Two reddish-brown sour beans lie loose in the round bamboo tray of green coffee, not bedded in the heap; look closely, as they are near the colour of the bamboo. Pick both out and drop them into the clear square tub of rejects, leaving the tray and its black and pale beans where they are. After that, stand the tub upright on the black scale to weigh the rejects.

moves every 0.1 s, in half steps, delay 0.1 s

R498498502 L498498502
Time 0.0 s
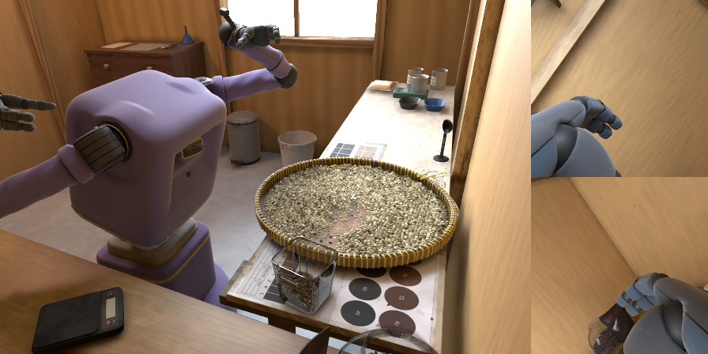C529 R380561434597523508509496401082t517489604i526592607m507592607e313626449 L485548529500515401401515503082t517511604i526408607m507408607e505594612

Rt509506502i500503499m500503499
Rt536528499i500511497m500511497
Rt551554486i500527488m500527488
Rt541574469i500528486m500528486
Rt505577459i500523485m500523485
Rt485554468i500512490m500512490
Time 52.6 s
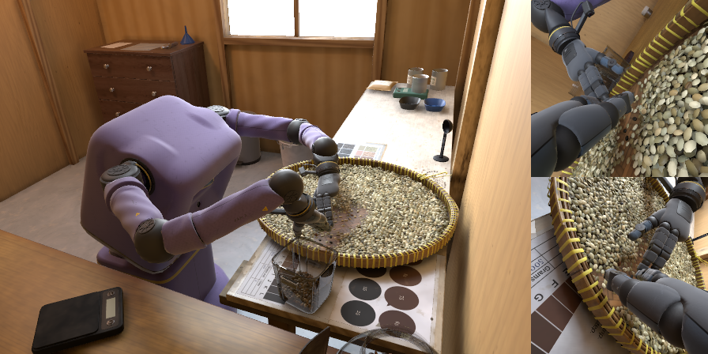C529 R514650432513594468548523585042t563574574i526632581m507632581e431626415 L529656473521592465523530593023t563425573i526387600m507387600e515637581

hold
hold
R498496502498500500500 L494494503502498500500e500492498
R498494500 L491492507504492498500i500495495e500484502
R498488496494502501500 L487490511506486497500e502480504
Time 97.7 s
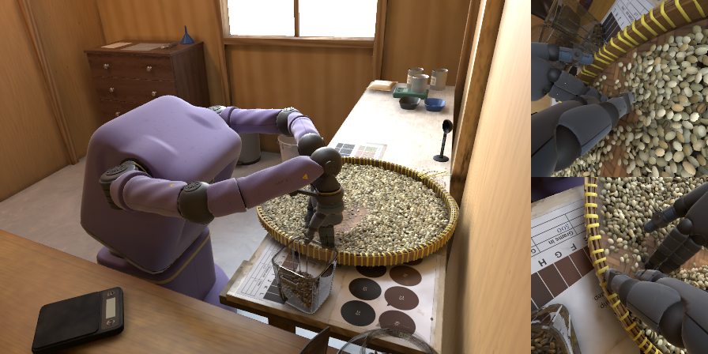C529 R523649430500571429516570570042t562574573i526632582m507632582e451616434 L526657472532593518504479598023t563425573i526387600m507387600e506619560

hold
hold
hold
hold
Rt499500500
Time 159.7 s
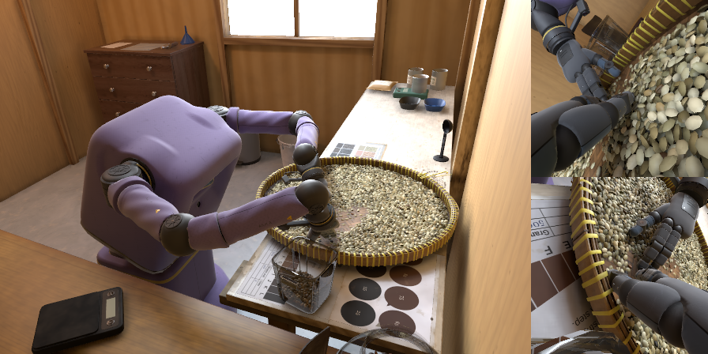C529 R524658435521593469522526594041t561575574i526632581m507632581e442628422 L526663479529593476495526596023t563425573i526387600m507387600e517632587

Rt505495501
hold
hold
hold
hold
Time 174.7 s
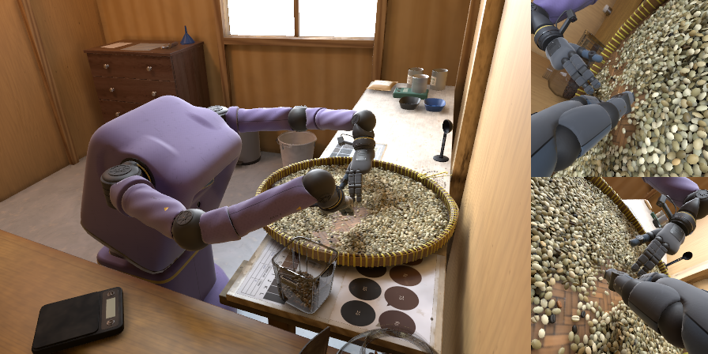C529 R534651454522597492542497591022t562575574i526613600m507613600e447629427 L557653503520597488541503591023t563425573i526387600m507387600e517626587

R507504533500508500500 L500524498
R505506533498508500500 L498512500502500498500
R503508528498508502500
R504510524496508502500 L496498502
R504512522496506500500
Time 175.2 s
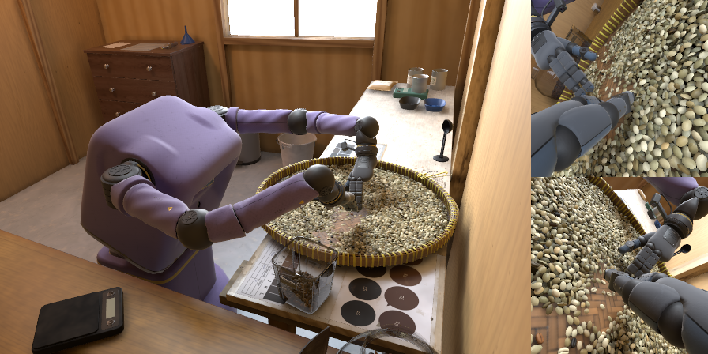C529 R537653462521597490550498587023t562575574i526613600m507613600e449630429 L558658503521597491544499590023t563425573i526387600m507387600e516628583

R502512518498502500500
R503514514498502502500
R503514512
R501512508e507500509
Re505498507
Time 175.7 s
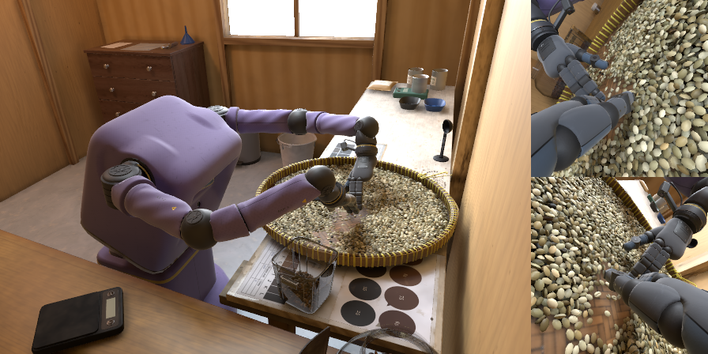C529 R538658466520597487552501586023t562575574i526613600m507613600e450632431 L558658503521597491544499590023t563425573i526387600m507387600e516628583

R498496502
R498498502
hold
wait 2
L496496500
L496494500
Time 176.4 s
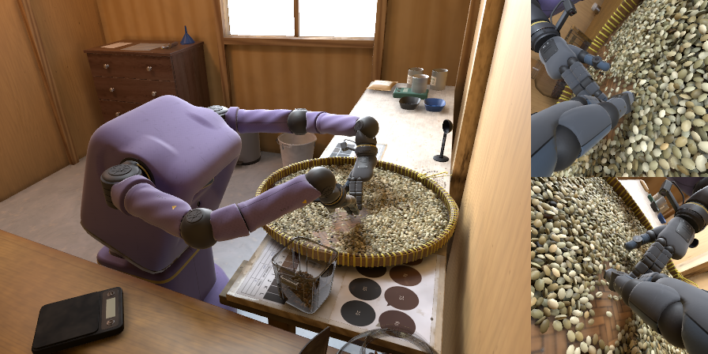C529 R538659466520597487552501586023t562575574i526613600m507613600e450631431 L558658503521597491544499590023t563425573i526387600m507387600e516628583

hold
hold
hold
R496496502496502502500 L498496502502502498500
R496494502491504505500 L498494500507504495500
R494490503487506507500 L498490496513506491500
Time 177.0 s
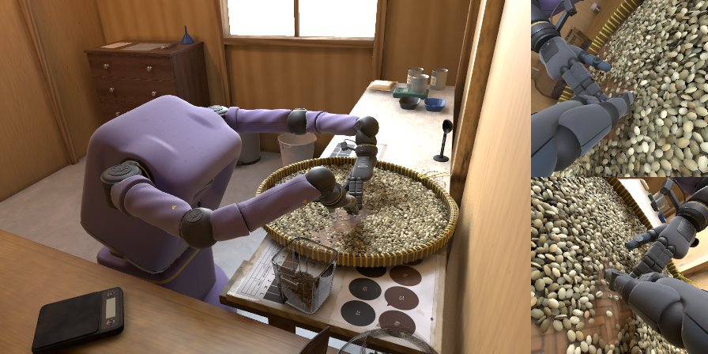C529 R538658466519597486552502585023t562575574i526613600m507613600e450631431 L558658503522597491544498590023t563425573i526387600m507387600e516627582

R493490505485508509500 L501488494515508491500
R495490506485506509500 L499488492515508491500
R498492504485504509500 L498490496515506491500
R498492504487502507500 L496494498513502491500
R498494504489500505500 L494496499509500493500
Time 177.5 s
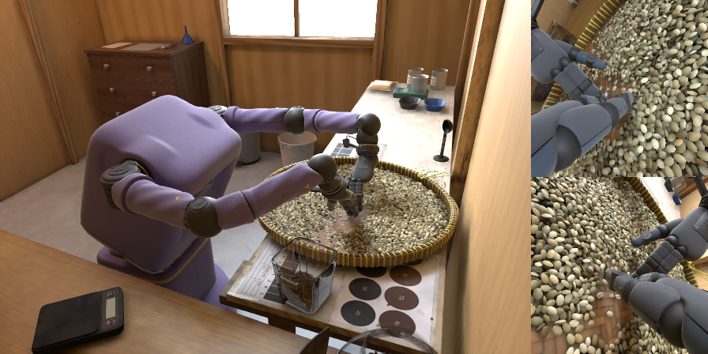C529 R537657467510596472556517581023t562575574i526613600m507613600e453626436 L559656501529596502549483585023t563425573i526387600m507387600e513622573

R500496504491500505500 L494496499507500495500
R500498504493500505500 L494498499507500495500
R500500504496500504500 L494498499506500497500
R498498502496500502500 L494498501504500498500
R498496502
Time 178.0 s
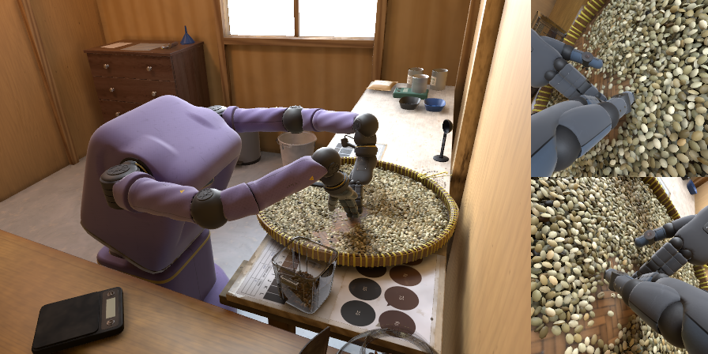C529 R538656467506594465555526579023t562575574i526613600m507613600e456623439 L558656500534594509548474584023t563425573i526387600m507387600e511621570

hold
R498498502 Li500500501
hold
hold
hold
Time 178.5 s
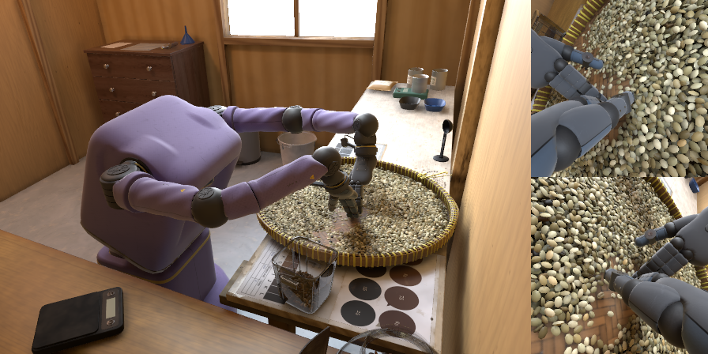C529 R538656467505593464555527579023t562575574i526613600m507613600e456623440 L558655500534594510548474584023t563425573i526386600m507386600e511621569

Li500501500
hold
hold
hold
hold
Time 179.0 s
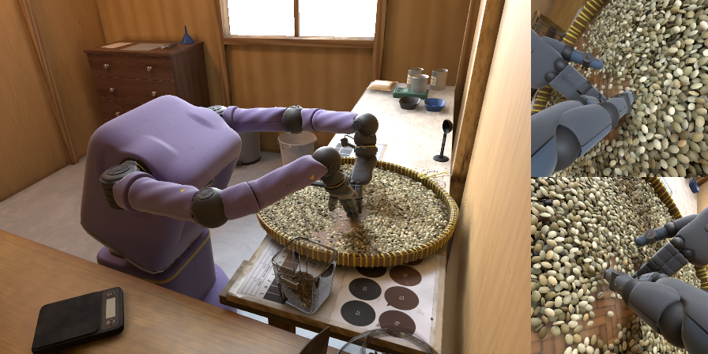C529 R538656467505593464555527579023t562575574i526613600m507613600e456623440 L558656500534594510548474584023t563425573i526387600m507387600e511621569

hold
hold
hold
Ri500500499
hold
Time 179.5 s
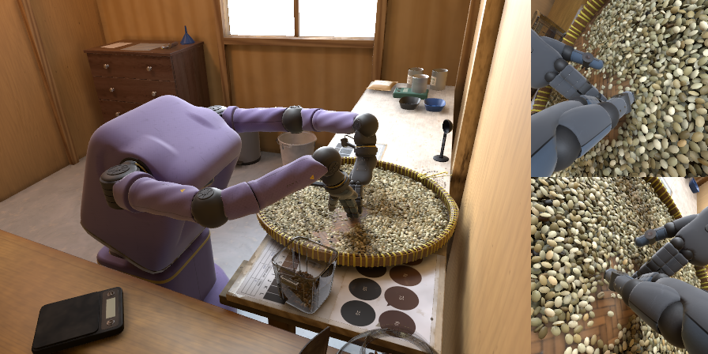C529 R538656467505593464555527579023t562575574i526613600m507613600e456623440 L558656500534594510548474584023t563425573i526387600m507387600e511621569

hold
hold
hold
Ri500500501 L496498502
R498498502i500500501
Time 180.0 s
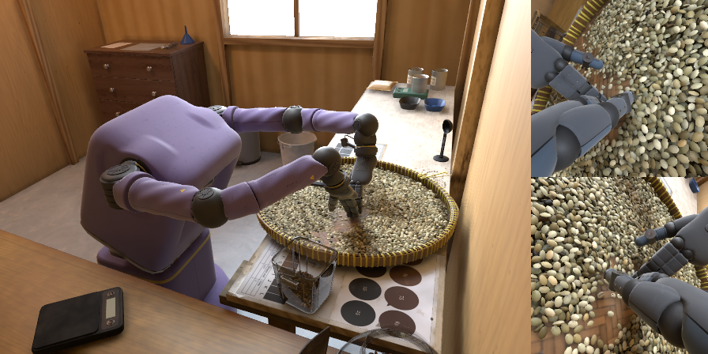C529 R538656467505593464555527579023t562575574i526613600m507613600e456623440 L558656500534594510548474584023t563425573i526387600m507387600e511621569

R498500502i500500501 L496498500
R500500502i500499500
L496498502500500498500
R498500502i500500499
hold
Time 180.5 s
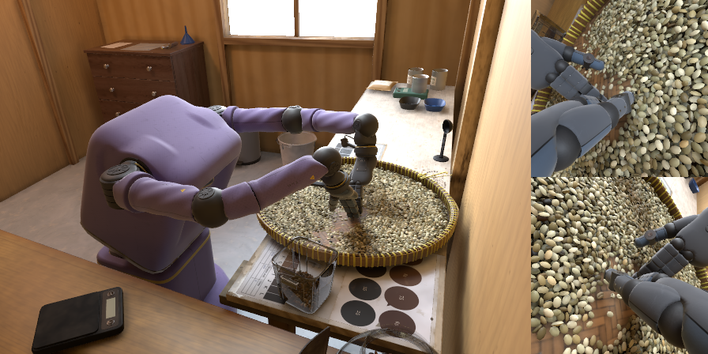C529 R538657468506593465555527579023t562575574i526613600m507613600e456623440 L558655500534593510548474583023t563425573i526387600m507387600e511621569

hold
R498498502 L496498502
L494498501
hold
hold
R498498502
